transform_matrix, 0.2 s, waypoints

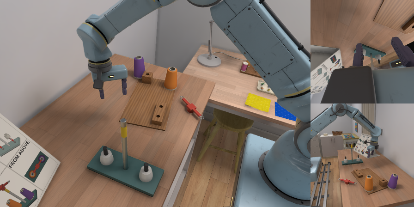R 641 5 128, -9 10 -99, -71 -70 0, 61. Camera 279 465 587, 28 -70 -65, -91 -41 6
matrix: 0.695 -0.713 -0.090 0.641 -0.707 -0.701 0.098 0.005 -0.133 -0.004 -0.991 0.128; gripper: 0.061

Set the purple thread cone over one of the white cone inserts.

matrix: 0.711 -0.702 -0.049 0.657 -0.700 -0.712 0.050 -0.045 -0.070 -0.001 -0.998 0.138
